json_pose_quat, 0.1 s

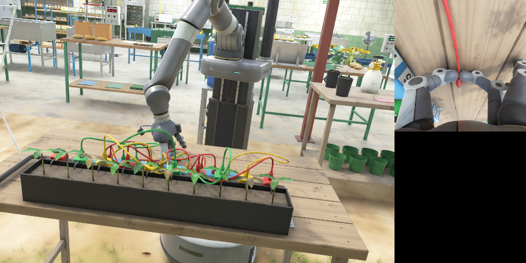R 568 -10 4, -14 20 -97, -96 -25 8, 1, tips 0 -16 156, 30 118 163, 0 8 158, -30 119 162. Base. Camera 1640 534 572, -87 -36 -34, -41 91 9
{"arm": {"position": [0.568, -0.010, 0.004], "rotation": [0.036, -0.783, 0.610, 0.116], "gripper": 0.001, "thumb": [0.000, -0.016, 0.156], "index": [0.030, 0.118, 0.163], "middle": [0.000, 0.008, 0.158], "ring": [-0.030, 0.119, 0.162]}, "base": [0.000, 0.000, 0.000]}

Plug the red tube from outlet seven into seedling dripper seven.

{"arm": {"position": [0.566, -0.010, 0.009], "rotation": [0.036, -0.783, 0.610, 0.117], "gripper": 0.000, "thumb": [0.000, -0.010, 0.154], "index": [0.030, 0.110, 0.168], "middle": [0.000, -0.003, 0.153], "ring": [-0.030, 0.111, 0.168]}}
